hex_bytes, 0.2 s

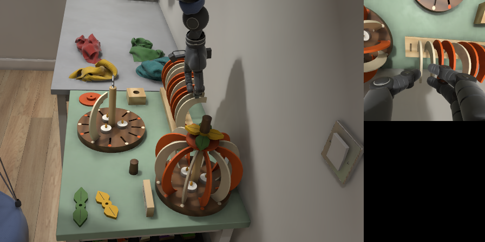R 129 617 1086, 15 98 14, -21 -11 97, 13, tips 0 -19 176, 15 16 178, -15 17 178. Base. Camera 830, 8 57 82, 99 -13 0

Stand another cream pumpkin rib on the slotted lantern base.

80F7AF87F81180280FEA9800800800800800800800800800800800800
